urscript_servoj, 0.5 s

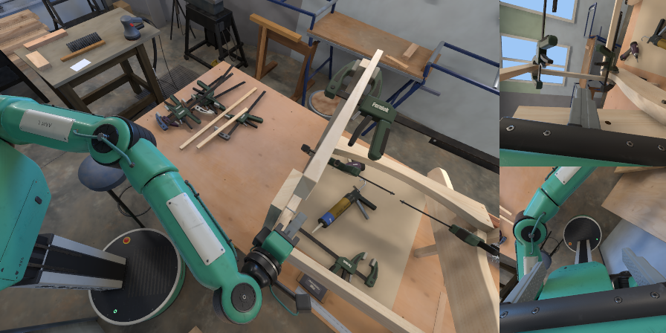R joints 157 18 -107 72 -31 115 -122, 416 -84 956, 0 0 -100, 0 -100 0, 110. L joints 100 -20 -110 41 -142 97 11, 803 -74 612, 73 65 -22, -14 -17 -97, 0. Torso joints 900. Camera 653 -204 1092, 10 49 -86, 99 -11 5
servoj([2.7359, 0.3155, -1.8593, 1.2551, -0.5340, 2.0061, -2.1248]) # right
rq_move(0) # right
servoj([1.7525, -0.3516, -1.9136, 0.7147, -2.4761, 1.7012, 0.1991]) # left
rq_move(255) # left
set_torso([0.900])

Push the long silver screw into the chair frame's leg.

servoj([1.7603, -0.3541, -1.9077, 0.7017, -2.4598, 1.7437, 0.1909]) # left
